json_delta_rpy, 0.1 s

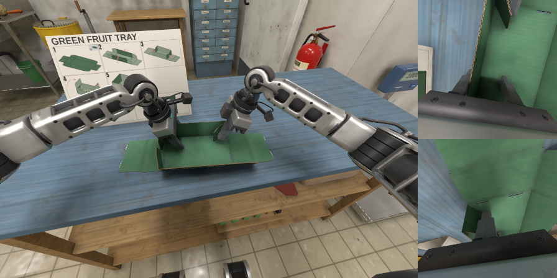R 485 -101 32, 2 40 -92, -100 4 0, 0. L 506 36 21, 14 -32 -94, -99 4 -16, 60. Base. Head -7 47. Camera 118 -10 412, 68 -9 -73, -13 -99 0

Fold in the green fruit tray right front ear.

{"right": {"position": {"x": -9.0, "y": -19.0, "z": 0.4}, "rotation": {"roll": 0.5, "pitch": 0.1, "yaw": 0.0}}}
